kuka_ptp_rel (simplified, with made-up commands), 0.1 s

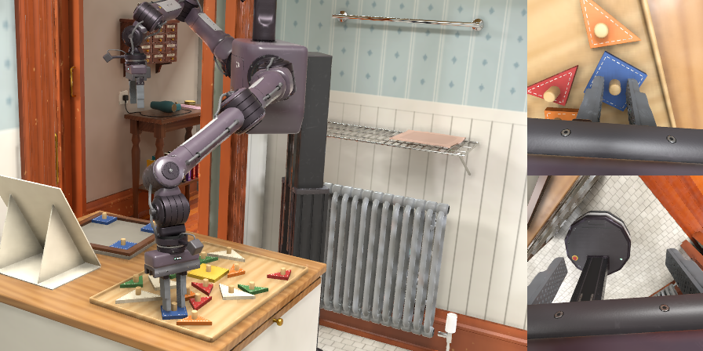R joints -41 141 60 114 -77 38 154, 423 -160 338, -4 3 -100, 10 -99 -4, 110. L joints 78 60 -119 32 -61 23 3, 422 693 31, -4 10 -99, 93 36 0, 24. Torso joints 784. Base. Camera 631 2052 682, -27 -93 -25, -96 27 5

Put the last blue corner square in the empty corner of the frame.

L: GRIP(0.2)
